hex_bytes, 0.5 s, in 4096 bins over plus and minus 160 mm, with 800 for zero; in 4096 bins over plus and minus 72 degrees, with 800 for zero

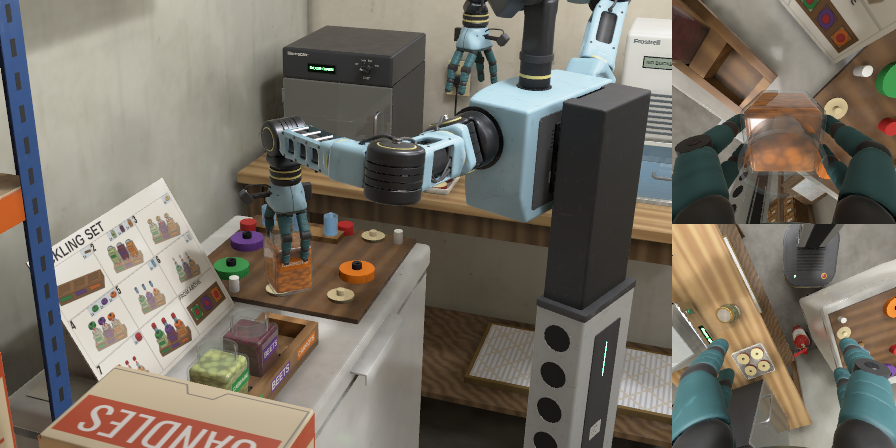R 320 547 2113, 0 100 0, -68 0 -73, 112, tips 19 -66 131, 19 66 131, -19 66 131, -19 -66 131. L -92 731 1593, 0 100 1, -36 -1 93, 72, tips 19 43 130, 19 -45 131, -19 -45 131, -19 43 131. Base. Camera 905, 0 40 92, 100 0 0

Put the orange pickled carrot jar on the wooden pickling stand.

800800800800800800000800800800800800800800800800800800800A974D58508088013D07C4800800800800800800800800800800800800800800800
